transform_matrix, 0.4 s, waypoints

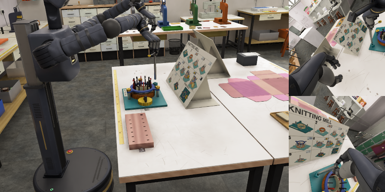R 584 71 232, 2 -5 -100, 78 -63 5, 0, tips 15 37 125, 16 56 126, 7 45 63, -10 43 55, -22 42 51. L 550 375 317, 0 0 -100, -91 42 0, 25, tips 15 -27 124, 24 -67 126, 6 -67 125, -10 -40 66, -22 -39 59. Base. Camera 576 -1403 629, -4 91 -41, 100 3 -3
right matrix: 0.630 0.777 0.022 0.584 0.776 -0.628 -0.053 0.071 -0.028 0.051 -0.998 0.232; gripper: 0.000; thumb: 0.015 0.037 0.125; index: 0.016 0.056 0.126; middle: 0.007 0.045 0.063; ring: -0.010 0.043 0.055; little: -0.022 0.042 0.051
left matrix: -0.423 -0.906 0.001 0.550 -0.906 0.423 0.001 0.375 -0.002 -0.001 -1.000 0.317; gripper: 0.025; thumb: 0.015 -0.027 0.124; index: 0.024 -0.067 0.126; middle: 0.006 -0.067 0.125; ring: -0.010 -0.040 0.066; little: -0.022 -0.039 0.059
base: 0.000 0.000 0.000

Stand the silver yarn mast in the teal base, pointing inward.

right matrix: 0.627 0.778 0.022 0.584 0.778 -0.626 -0.053 0.072 -0.028 0.051 -0.998 0.220; thumb: 0.016 0.050 0.120; index: 0.018 0.043 0.121; middle: 0.007 0.044 0.063; ring: -0.010 0.043 0.056; little: -0.021 0.042 0.051
left matrix: -0.423 -0.906 0.001 0.551 -0.906 0.423 0.001 0.376 -0.001 0.000 -1.000 0.316; index: 0.024 -0.068 0.126; little: -0.021 -0.039 0.059
